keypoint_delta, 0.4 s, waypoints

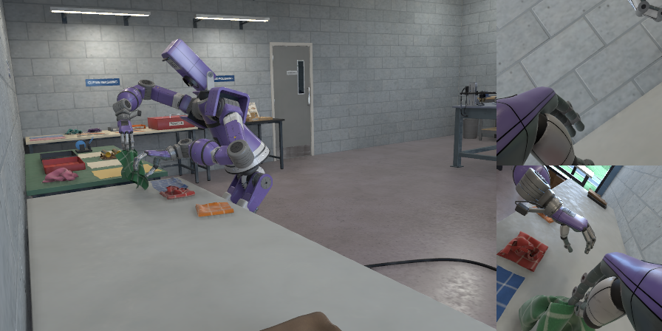R -585 244 1946, -1 100 0, 32 0 -95, 0, tips 13 50 120, 24 54 125, 3 58 125, -12 51 122. L -483 323 1739, -58 77 -26, 70 64 31, 41, tips 14 -19 124, 21 -75 125, 4 -75 125, -13 -75 121. Base. Camera 1257, -1 18 98, 100 5 0

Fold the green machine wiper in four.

R505467494500499505503499497t506522487i495482492m501491496r500500500 L500500500503503501497497499t500500500i500501500m500501500r500500500
